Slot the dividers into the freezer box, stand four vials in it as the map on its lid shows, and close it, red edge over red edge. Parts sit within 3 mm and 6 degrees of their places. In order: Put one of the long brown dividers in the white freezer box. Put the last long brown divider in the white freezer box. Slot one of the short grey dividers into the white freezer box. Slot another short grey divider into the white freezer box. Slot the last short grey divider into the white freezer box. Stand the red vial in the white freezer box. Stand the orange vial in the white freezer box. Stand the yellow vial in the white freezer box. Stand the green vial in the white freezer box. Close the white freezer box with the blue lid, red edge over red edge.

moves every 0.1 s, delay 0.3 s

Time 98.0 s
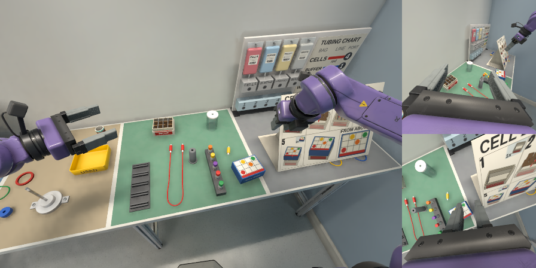C548 R563600349501591542600500499028e627564274 L438580336572516567566513426094e367582222

B500500445
B500500454
R499500501 B499500465
B500500475
R498499500 L498500499 B500500486
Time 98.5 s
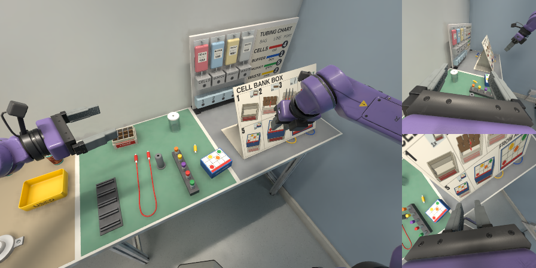C548 R563600350500591542600500499028e626564274 L438580336572516567566513426094e367582221

L498500499
hold
hold
hold
R500500500
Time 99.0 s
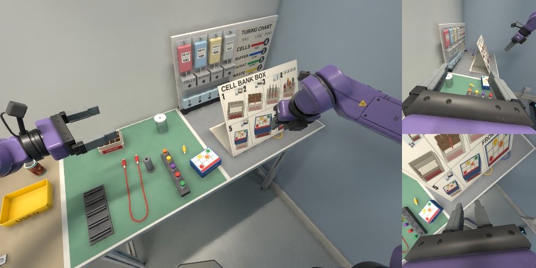C548 R562600350501591542600500499028e626564274 L438580335572516567566513426094e367582221

hold
hold
hold
L500499501
L502495503501499499500
L504490507503498497500
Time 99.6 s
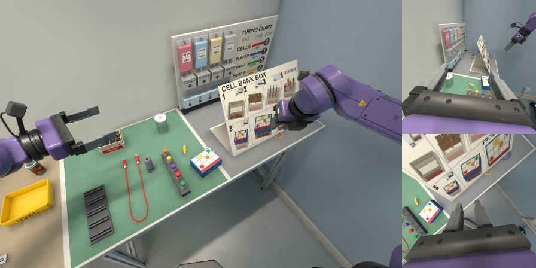C548 R562600350501591542600500499028e626564275 L438580335572516567566513426094e367582221

L506484512504497495500
L508478518505495493500
L510475524506492492500
L512475530506489491500
L513478535504486491500
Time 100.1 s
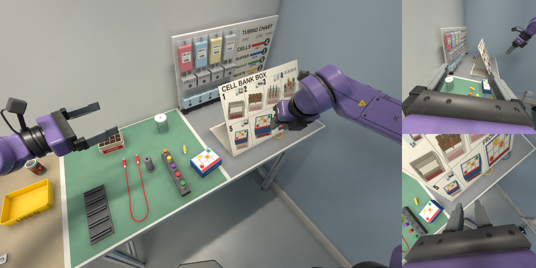C548 R562600350501591542600500499028e626564275 L439577338571512569568513428094e367581223

L514486540501483491500
L516498542496480493500e506476546
L520511542492479495500e510481553
L524528538486478498500e514485557
L528546530479478502500e518489559
